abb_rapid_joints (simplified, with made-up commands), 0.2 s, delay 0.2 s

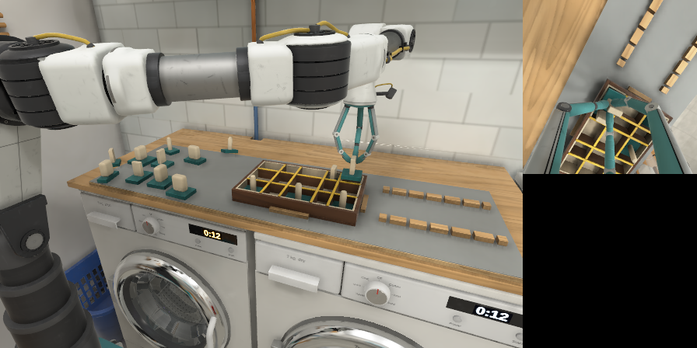R joints 100 71 -93 60 -92 96 -11, 536 -603 104, -4 -2 -100, -100 -1 4, 9, tips 0 -9 198, 9 4 199, -12 6 198. Torso joints 339. Base. Camera -274 -678 427, 83 36 -43, 39 -92 -2
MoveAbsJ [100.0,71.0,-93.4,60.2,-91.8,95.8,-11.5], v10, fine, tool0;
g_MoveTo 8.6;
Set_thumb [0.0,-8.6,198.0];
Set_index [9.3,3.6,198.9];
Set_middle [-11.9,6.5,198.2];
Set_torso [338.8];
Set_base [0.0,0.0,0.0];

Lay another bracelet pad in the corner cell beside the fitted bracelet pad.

MoveAbsJ [99.0,71.1,-93.6,60.3,-91.6,94.7,-11.4], v30, fine, tool0;
g_MoveTo 0.0;
Set_thumb [0.0,-4.1,196.5];
Set_index [-3.8,1.2,194.8];
Set_middle [-0.9,1.4,194.1];
